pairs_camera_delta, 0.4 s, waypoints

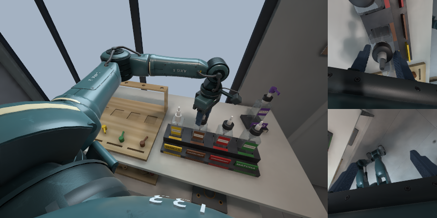R 468 190 71, 0 76 65, 51 56 -65, 110. L 158 40 520, 0 76 65, -71 45 -53, 48. Base. Head 39 40. Camera 1342, 0 -76 -65

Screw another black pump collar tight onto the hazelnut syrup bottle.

R: position x=+0 y=+0 z=+0 | L: position x=+0 y=+0 z=+0 rotation rx=+0.0 ry=-40.9 rz=-34.9
